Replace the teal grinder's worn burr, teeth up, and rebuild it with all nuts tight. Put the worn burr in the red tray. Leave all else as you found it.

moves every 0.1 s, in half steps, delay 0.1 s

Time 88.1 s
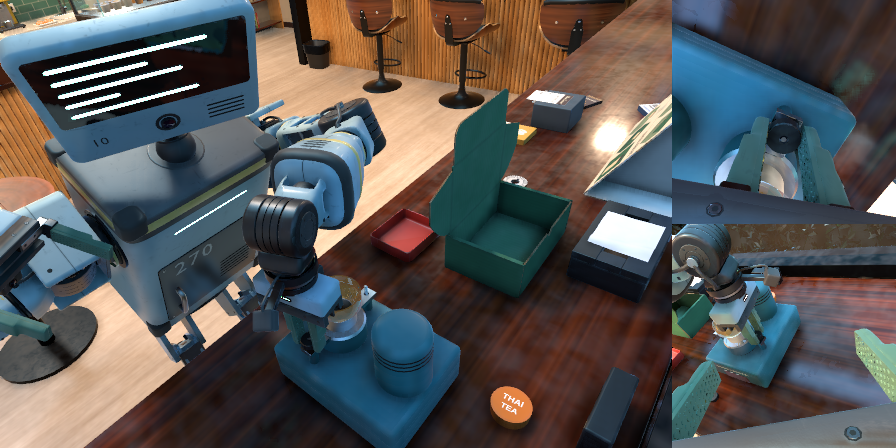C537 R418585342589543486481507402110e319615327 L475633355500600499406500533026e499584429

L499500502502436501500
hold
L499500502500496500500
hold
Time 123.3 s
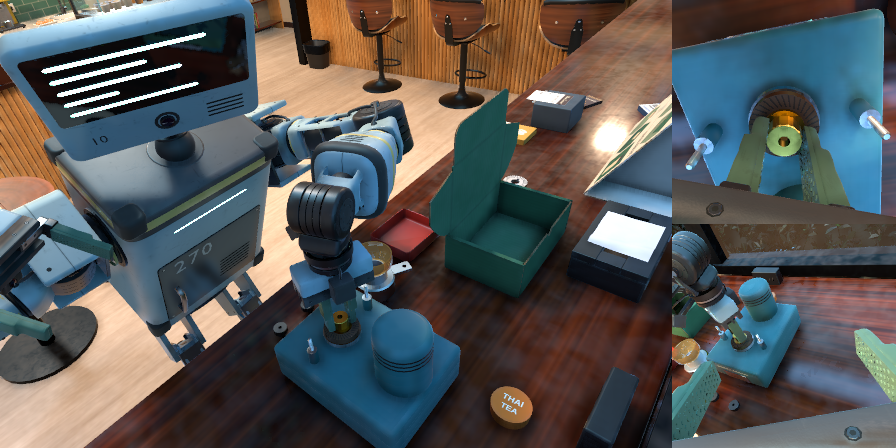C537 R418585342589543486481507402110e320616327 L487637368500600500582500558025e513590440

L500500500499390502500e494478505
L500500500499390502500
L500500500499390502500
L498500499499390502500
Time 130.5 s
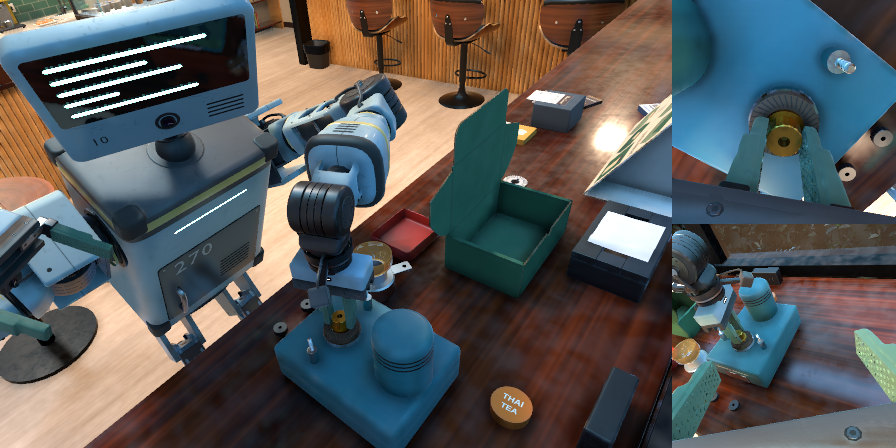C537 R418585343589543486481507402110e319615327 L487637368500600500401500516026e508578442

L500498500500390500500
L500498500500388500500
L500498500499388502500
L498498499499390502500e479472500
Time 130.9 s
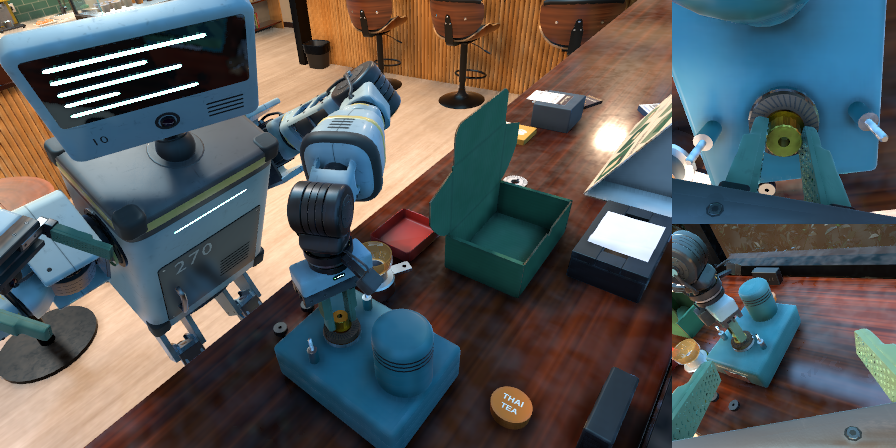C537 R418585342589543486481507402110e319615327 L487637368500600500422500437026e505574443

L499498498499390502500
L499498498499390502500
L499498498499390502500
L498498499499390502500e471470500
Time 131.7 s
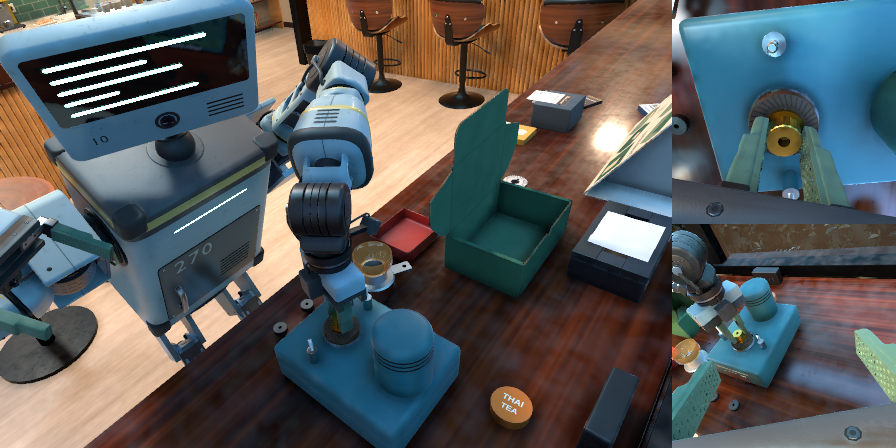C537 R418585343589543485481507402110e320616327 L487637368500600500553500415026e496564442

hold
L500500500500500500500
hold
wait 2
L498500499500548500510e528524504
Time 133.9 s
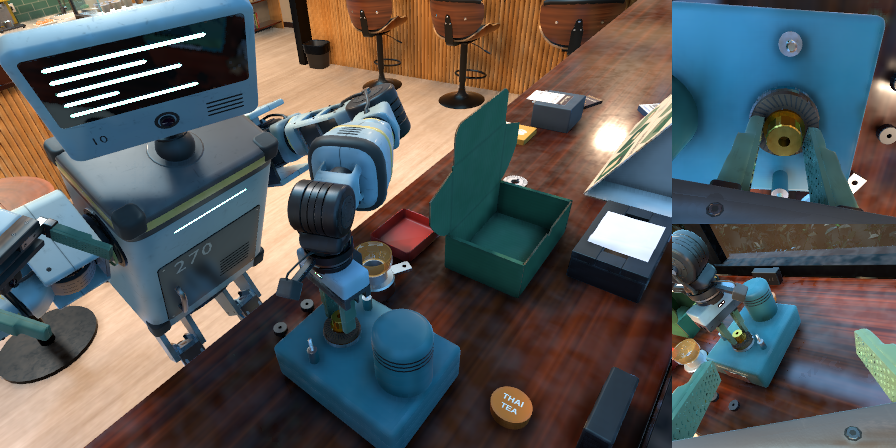C537 R418585342589543486481507402110e320616327 L487637368500600500455500589033e511585441

L500498500500608500500
L500502500500610500500
L500502500501610498500e504514499
L500500500501610498500
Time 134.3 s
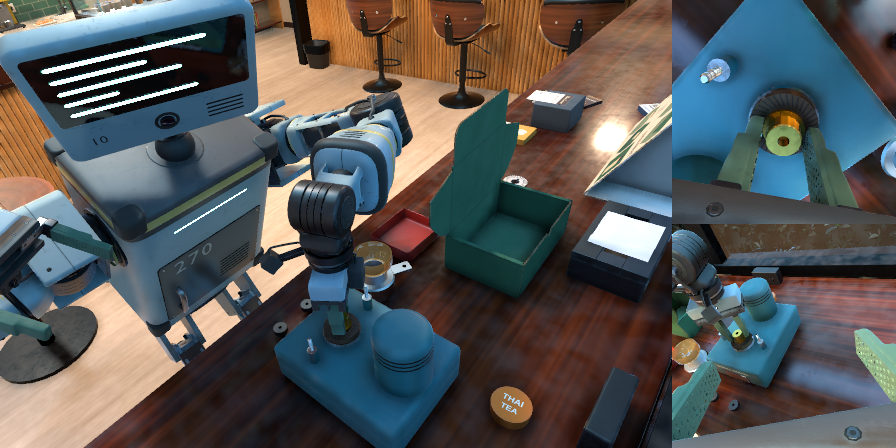C537 R418585342589543486481507402110e320616327 L487637368500600500535500594033e512589441

L500500500500610500500
L500500500500610500500
L502500501501606498500
L500500500501570498500
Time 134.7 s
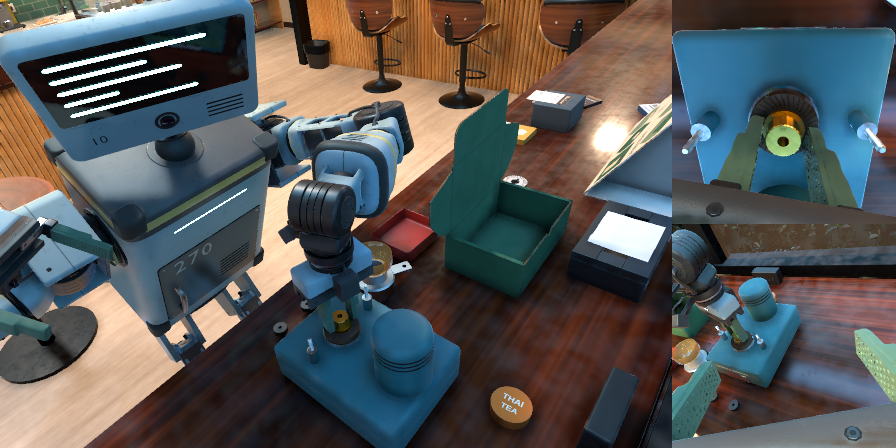C537 R418585342589543486481507402110e320616327 L487637368500600500592500538033e513592440

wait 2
L500500500500500500500
hold
L500500500500500500487
hold
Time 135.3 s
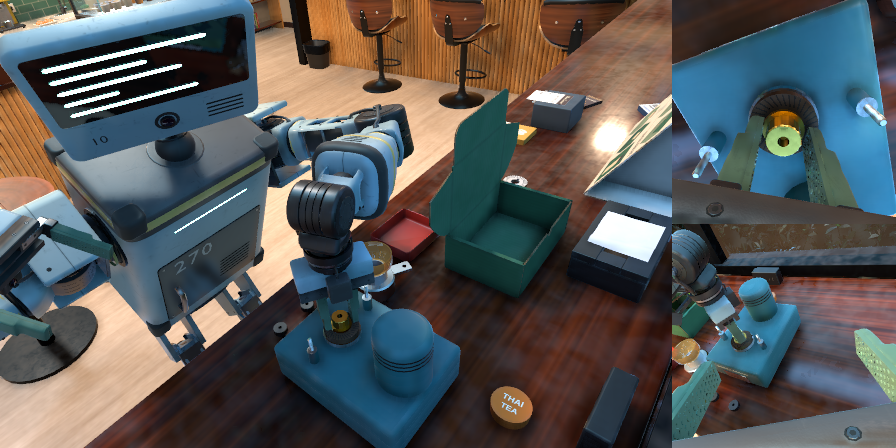C537 R418585342589543486481507402110e320616327 L487637368500600500596500527033e513593440

hold
hold
L502500501500494500500
L502500501500458500493e498490501
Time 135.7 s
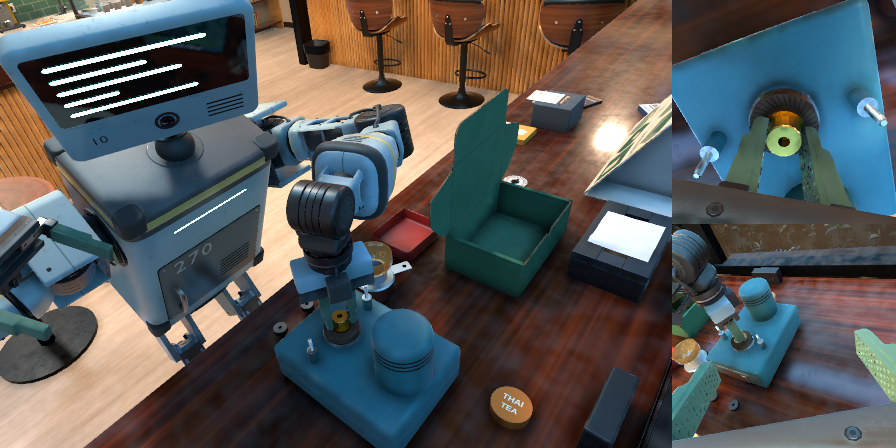C537 R418585342589543486481507402110e320616327 L486637368500600500596500528026e513593440

L500500500500416500500
L500500500500394500504
L500500500499390502500e495480503
L500500500499390502500
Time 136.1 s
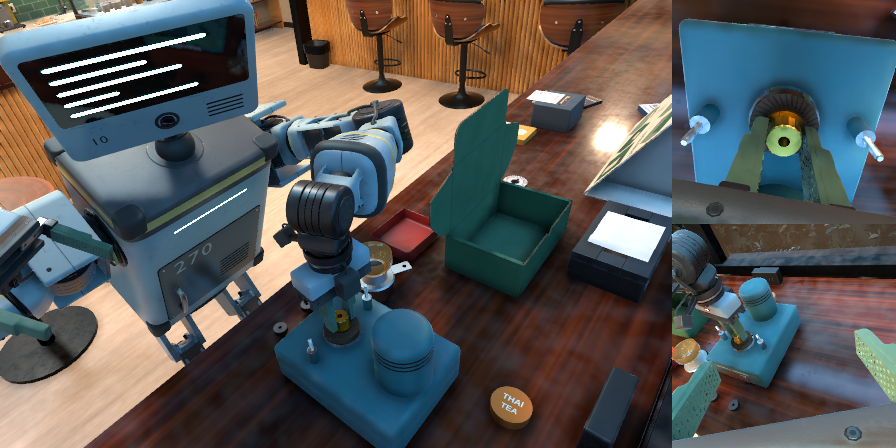C537 R418585342589543486481507402110e320616327 L486637368500600500562500579026e512589440

L500500500499390502500
L500500500499390502500
L500500500499390502500e494480505
L500500500500390500500
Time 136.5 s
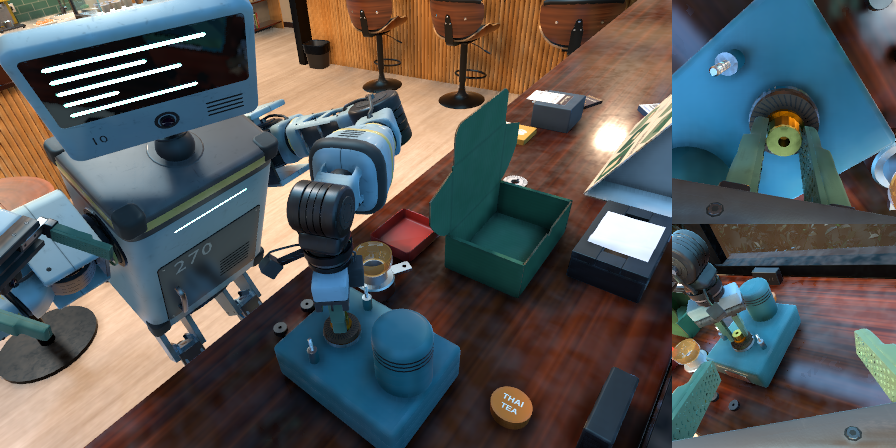C537 R418585342589543486481507402110e320616327 L486637368500600500484500599026e511586441

L500500500500390500500
L500500500500390500500
L500500500500390500500e490476505
L500500500499390502500
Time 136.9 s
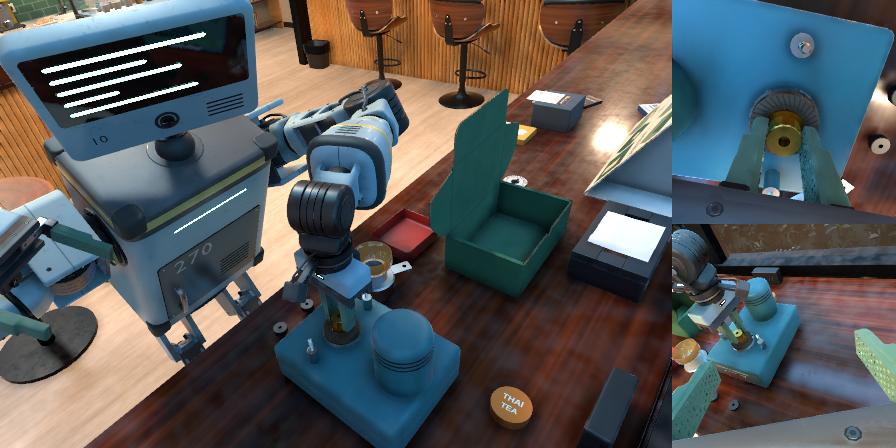C537 R418585342589543486481507402110e320616327 L487637368500600500416500554026e509581442

L500500500499388502500
L500500500500388500500
L500500500500390500500e484472504
L500498500499390502500
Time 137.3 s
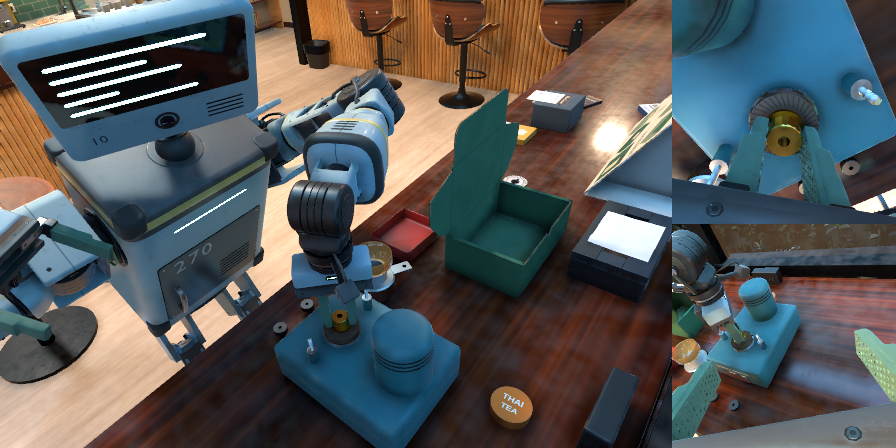C537 R418585343589543485481507402110e320616327 L487637368500600500403500474026e507576442

L500498500499390502500
L500498500499390502500
L500498500499390502500e477472499
L498498499499390502500
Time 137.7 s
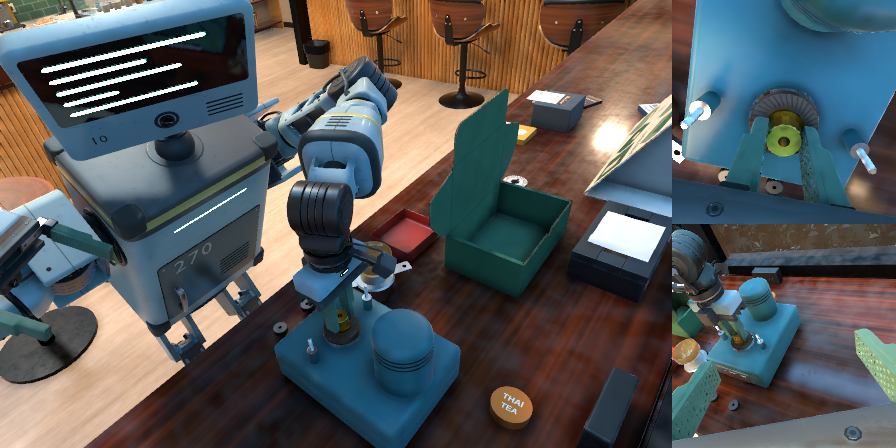C537 R418585342589543486481507402110e320616327 L487637368500600500454500411026e503571443

L498498499500390500500
L498498499500390500500
L498498499499396502500
L498498499499432502500
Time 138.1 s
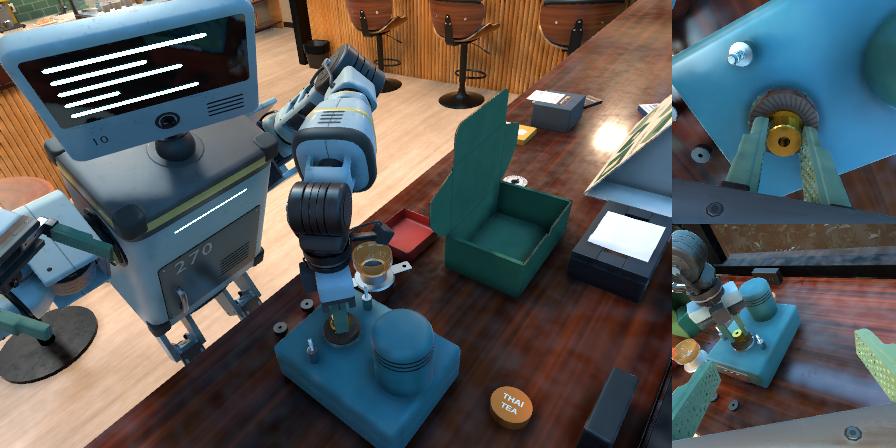C537 R418585343589543485481507402110e320616327 L487637368500600500534500406026e498565443

L498498499500474500500
hold
hold
L500498500500546500510e525522501
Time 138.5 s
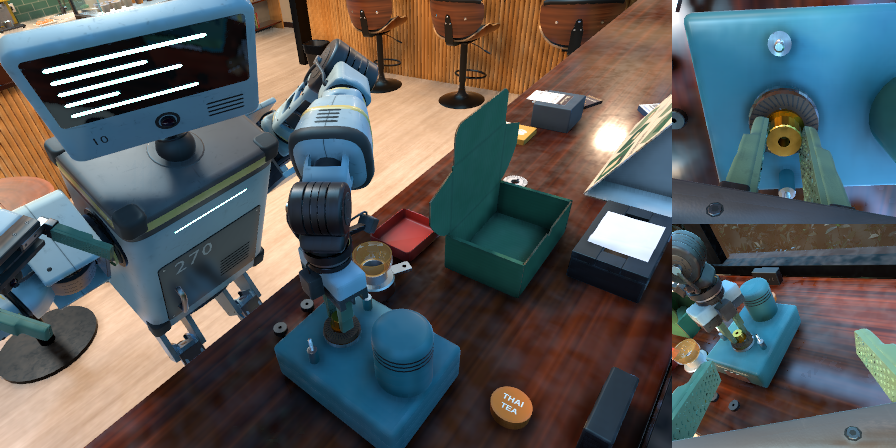C537 R418585343589543486481507402110e320616327 L487637368500600500553500415026e497565442

L500498500500592500507
L502500501500610500500
L502502501500612500500
L500502500498610499500
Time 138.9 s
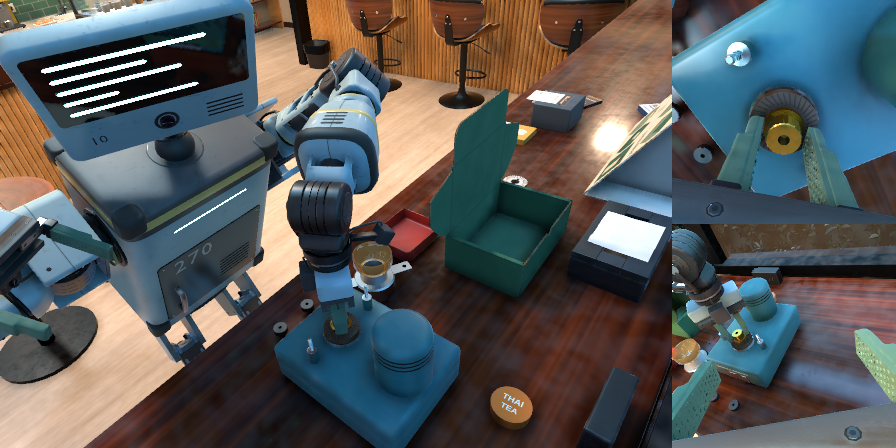C537 R418585342589543486481507402110e320616327 L487637368500600500491500400033e504572443

L500500500498610499500
L500500500501610498500
L502500501501610498500e511520497
L500502500500610500500
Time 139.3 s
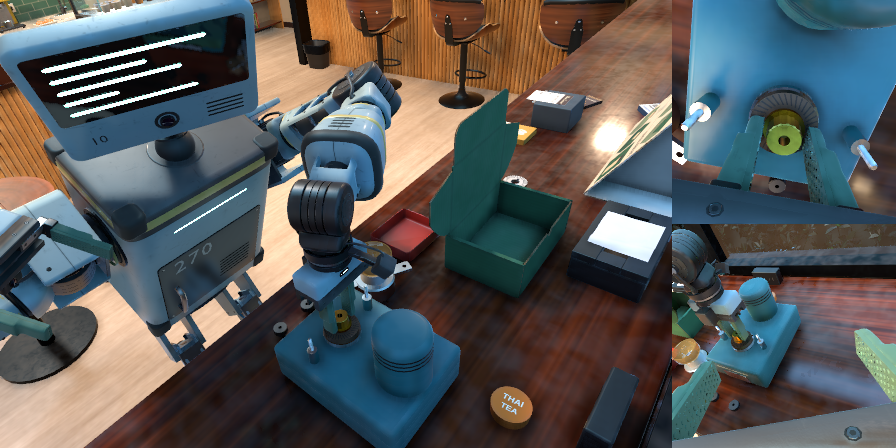C537 R418585343589543485481507402110e320616327 L487637368500600500420500440033e507577442

L500500500500610500500
L500500500501610498500
L500500500501610498500
L500502500500610500500e507518496
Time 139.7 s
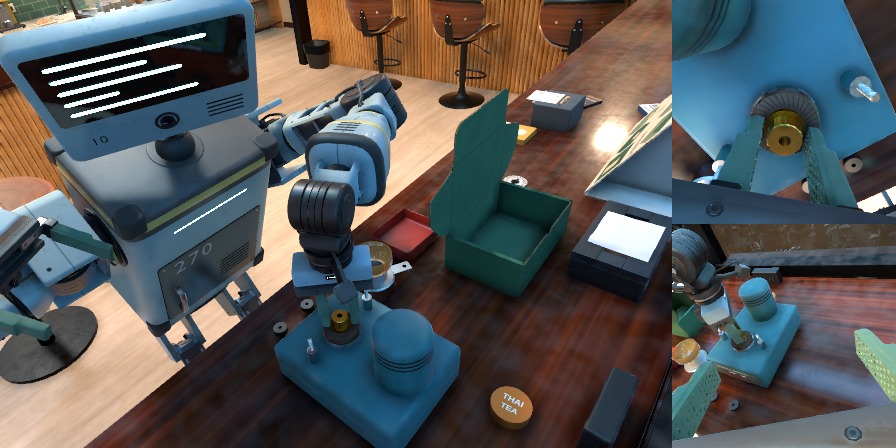C537 R418585343589543486481507402110e320616327 L487637368500600500402500518033e510582441

L500502500500610500500
L500500500500608500500e502506499
L500500500500606500500
L500498500500606500500
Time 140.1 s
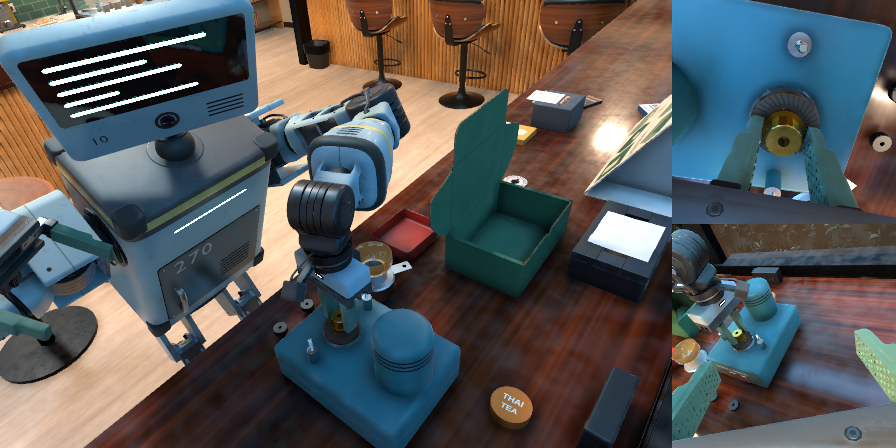C537 R418585342589543486481507402110e320616327 L487637368500600500446500584033e511585441

L500502500500608500500
L502502501500610500500
L500500500501610498500e504512501
L500500500501610498500
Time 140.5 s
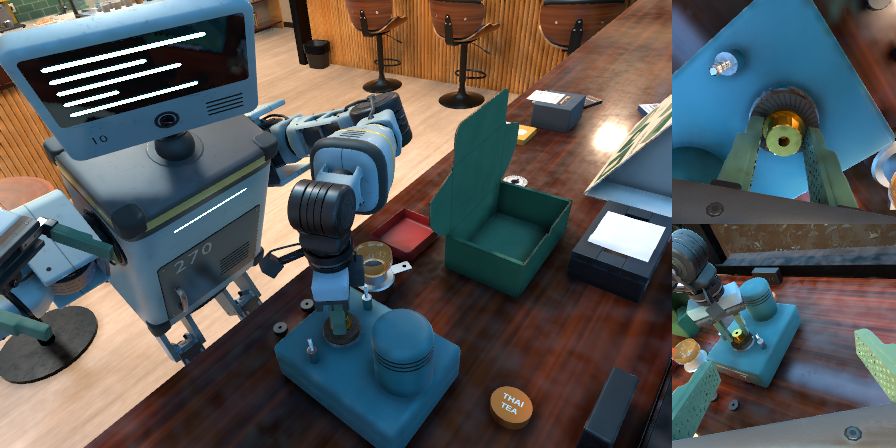C537 R418585342589543486481507402110e320616327 L487637368500600500525500597033e512589440

L500500500500610500500
L500500500500610500500
L500500500500606500500
L500500500500568500500e500502500
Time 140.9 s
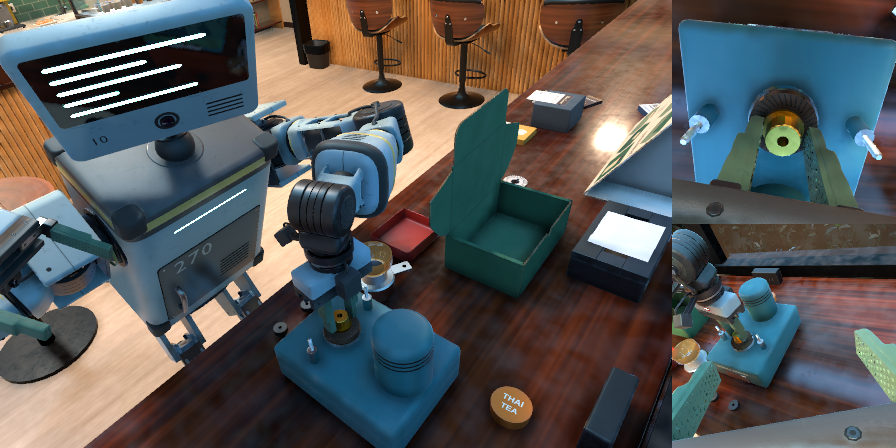C537 R418585342589543485481507402110e320616327 L487637368500600500588500547033e513593440

L500500500500526500500
L500500500
hold
L500500500500498500487
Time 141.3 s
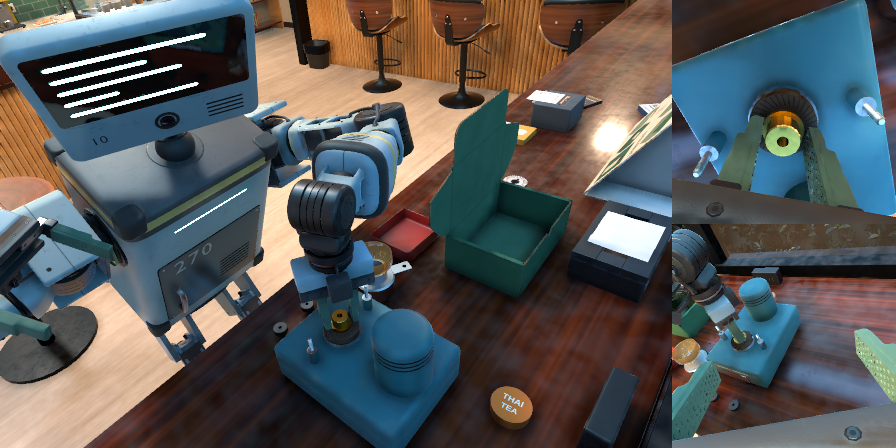C537 R418585343589543486481507402110e320616327 L487637368500600500596500527033e513592440

hold
hold
hold
L502500501500496500500
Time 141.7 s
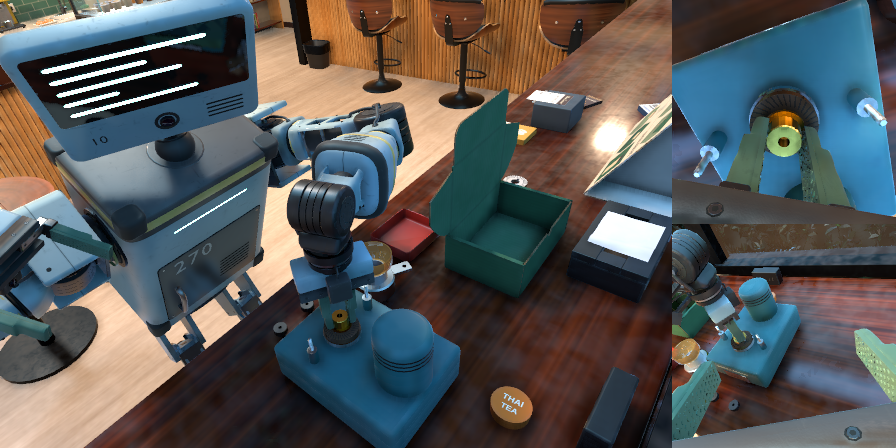C537 R417585342589543486481507402110e320616327 L486637368500600500596500528026e513592440

L502500501500458500493
L502500501500416500504
L502500501500394500500
L502500501500390500500
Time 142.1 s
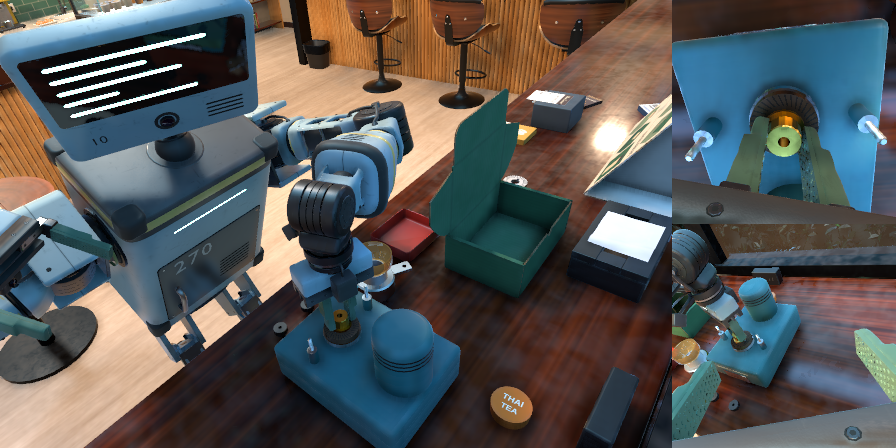C537 R417585342589543485481507402110e320616327 L486637368500600500577500564026e513591440

L502500501500390500500e494478505
L502500501500388500500
L502500501499388502500
L502500501499390502500
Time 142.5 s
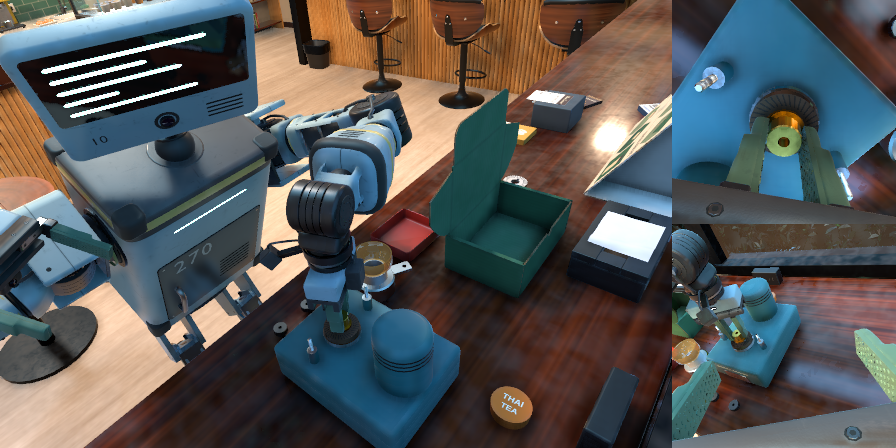C537 R417585342589543486481507402110e320616327 L486637368500600500504500600026e512587441

L502500501499390502500
L500500500500388500500e491476503
L500500500500388500500
L500500500500390500500
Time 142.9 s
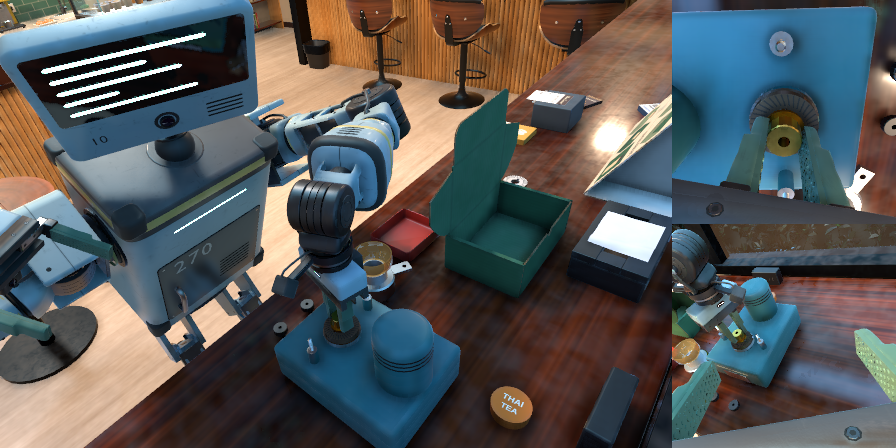C537 R418585343589543486481507402110e320616327 L486637368500600500429500570026e510583441

L500498500500390500500
L500498500499390502500e488474505
L500498500499390502500
L500498500499388502500
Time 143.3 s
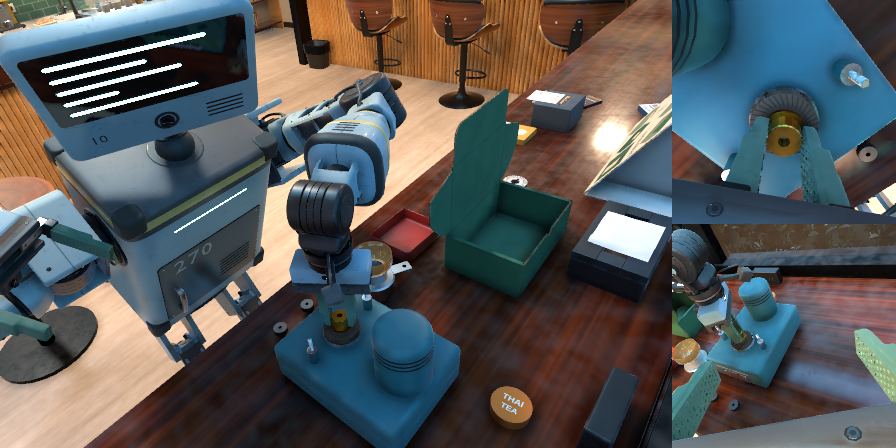C537 R418585342589543486481507402110e320616327 L487637368500600500400500495026e508578442

L500498500499388502500
L500498500499390502500
L500498500499390502500e480472502
L500498500499390502500
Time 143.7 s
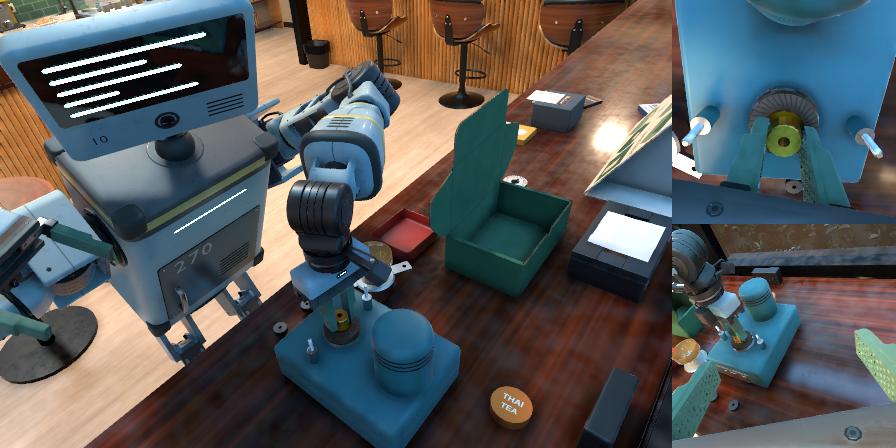C537 R418585342589543485481507402110e320616327 L487637368500600500437500423026e504573443

L500496500499390502500
L500494500499390502500
L498494499499390502500
L498494499500396500500
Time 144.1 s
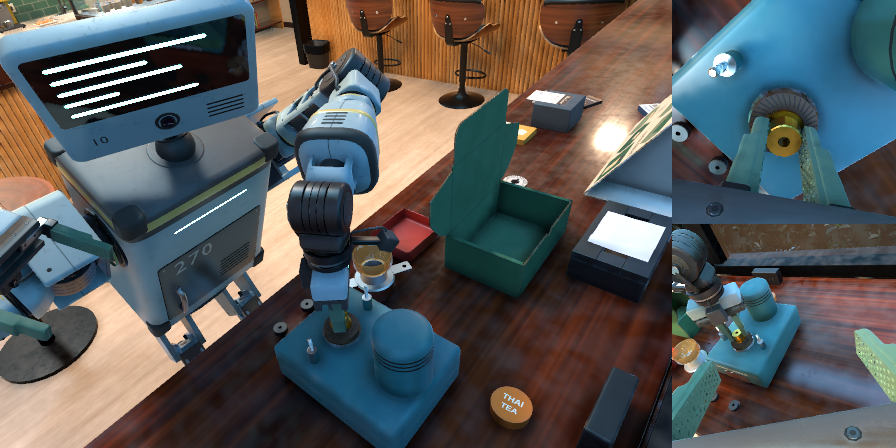C537 R418585342589543486481507402110e319615327 L487636368500600500515500401026e500567443

L500496500500432500500
L500498500500474500500
hold
hold
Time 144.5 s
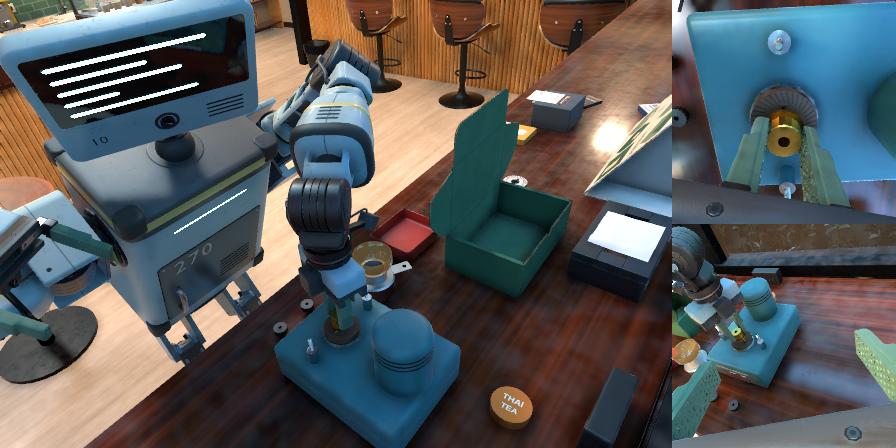C537 R418585342589543486481507402110e319615327 L487636368500600500553500415026e498565443

L498478499498504499500
L494456500494506498500e505492512
L476446497487512496500e508486523
L459454498479520494500e510486528
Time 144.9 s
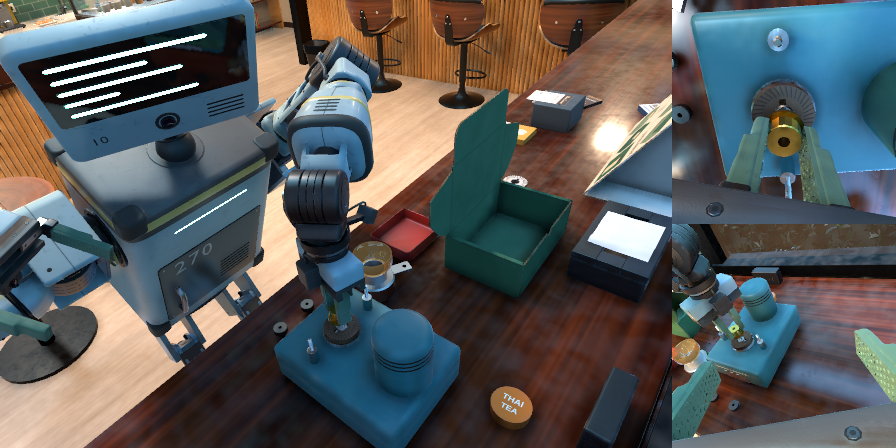C537 R418585342589543486481507402110e320616327 L485630368501600497550497414026e498563446

L443472495475524492500e511490526
L434494497477528493500e514502515
L430512497481530494500e509504505
L432526498485532493500
